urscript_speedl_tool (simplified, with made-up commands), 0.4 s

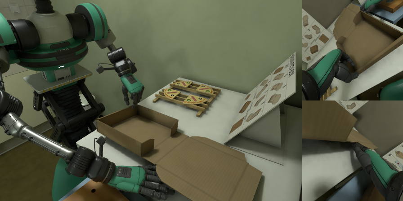R -44 544 369, 29 96 0, 96 -29 -2, 28, tips 55 104 74, 26 140 102, 4 153 102, -17 142 101, -40 124 84. L -104 438 720, -10 99 9, -74 -13 66, 13, tips 15 -24 124, 16 -60 125, 7 -44 66, -10 -42 59, -22 -41 53. Base. Camera 1317, -2 50 86, 100 4 0

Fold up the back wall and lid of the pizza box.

right: speedl(in_tool([0.000, 0.000, 0.000, 0.00, 0.00, 0.00]), a=5)
right: rq_move(180)
right: set_thumb([0.000, 0.000, 0.000])
right: set_index([-0.001, 0.005, -0.004])
right: set_middle([0.000, 0.000, 0.000])
right: set_ring([0.000, 0.000, 0.000])
right: set_little([0.000, 0.000, 0.000])
left: speedl(in_tool([0.088, -0.138, -0.039, 0.41, 0.00, 0.39]), a=5)
left: rq_move(123)
left: set_thumb([0.000, 0.040, 0.000])
left: set_index([0.000, -0.048, 0.001])
left: set_middle([-0.002, -0.001, 0.014])
left: set_ring([0.000, 0.007, 0.010])
left: set_little([0.001, 0.002, 0.005])
set_base([0.000, 0.000, 0.000])
